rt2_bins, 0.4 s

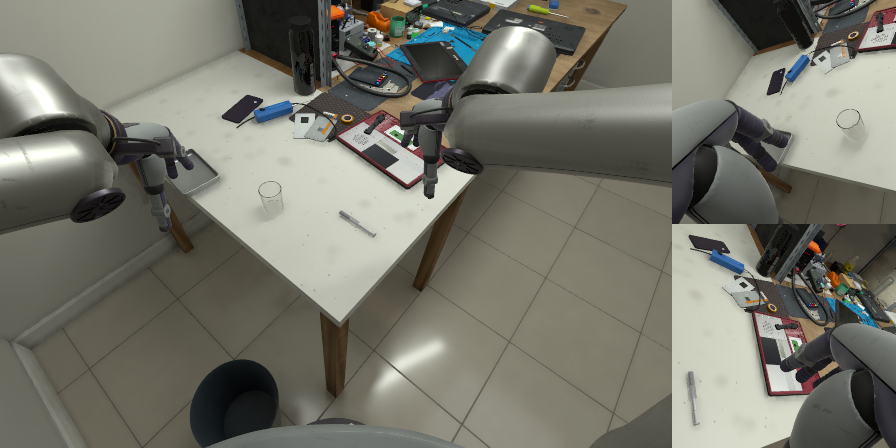R 496 -143 1037, 0 0 -100, 100 9 0, 106, tips 16 -12 136, 28 115 137, 5 116 138, -18 116 134. L 419 255 1048, 0 0 -100, -100 -9 0, 102, tips 17 12 136, 28 -115 137, 5 -97 138, -16 -103 136. Camera 45 0 1438, 62 0 -78, 0 -100 0

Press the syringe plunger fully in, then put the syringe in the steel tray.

0 128 128 128 128 128 128 0 128 128 128 128 128 128 128 128 128 128 128 128 128 128 128 128 128 128 83 128 128 128 128 129 128 128 157 101 130 162 99
